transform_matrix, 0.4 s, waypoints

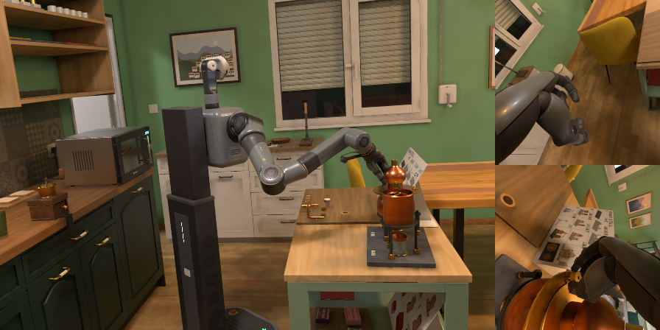R 376 -645 1007, 21 -42 -88, 90 45 0, 17, tips 17 31 122, 25 64 124, 6 65 124, -13 40 65. L 521 351 1056, 0 0 -100, -100 9 0, 17, tips 17 -23 108, 26 -69 109, 6 -44 75, -13 -40 67. Base. Camera -1165 -1654 1464, 63 75 -20, 75 -65 -8
right matrix: -0.394 0.895 0.210 0.376 0.789 0.446 -0.422 -0.645 -0.471 -0.001 -0.882 1.007; gripper: 0.017; thumb: 0.017 0.031 0.122; index: 0.025 0.064 0.124; middle: 0.006 0.065 0.124; ring: -0.013 0.040 0.065
left matrix: -0.086 -0.996 -0.002 0.521 -0.996 0.086 0.002 0.351 -0.002 0.003 -1.000 1.056; gripper: 0.017; thumb: 0.017 -0.023 0.108; index: 0.026 -0.069 0.109; middle: 0.006 -0.044 0.075; ring: -0.013 -0.040 0.067
base: 0.000 0.000 0.000

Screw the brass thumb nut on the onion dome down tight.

right matrix: 0.148 0.985 -0.092 0.381 0.856 -0.174 -0.486 -0.645 -0.495 -0.007 -0.869 1.010; gripper: 0.001; thumb: 0.020 0.058 0.111; index: 0.024 0.051 0.119; middle: 0.006 0.052 0.119; ring: -0.013 0.040 0.061
left matrix: -0.089 -0.996 -0.002 0.521 -0.996 0.089 0.002 0.351 -0.002 0.002 -1.000 1.056; ring: -0.013 -0.040 0.066
